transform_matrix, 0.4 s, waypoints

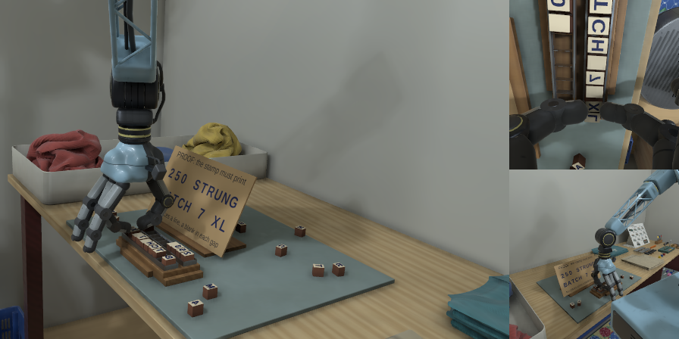R 492 69 55, 2 0 -100, -97 -25 -2, 13, tips 0 -19 158, 30 100 174, 0 17 161, -30 100 174. Base. Camera 288 -922 443, 40 88 -25, 92 -39 8
matrix: 0.246 -0.969 0.015 0.492 -0.969 -0.246 0.003 0.069 0.001 -0.016 -1.000 0.055; gripper: 0.013; thumb: 0.000 -0.019 0.158; index: 0.030 0.100 0.174; middle: 0.000 0.017 0.161; ring: -0.030 0.100 0.174
base: 0.000 0.000 0.000

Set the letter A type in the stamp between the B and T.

matrix: 0.194 -0.981 0.019 0.490 -0.981 -0.195 0.001 0.084 0.003 -0.019 -1.000 0.071; gripper: 0.021; thumb: 0.000 -0.024 0.158; index: 0.030 0.117 0.163; middle: 0.000 0.021 0.161; ring: -0.030 0.116 0.163
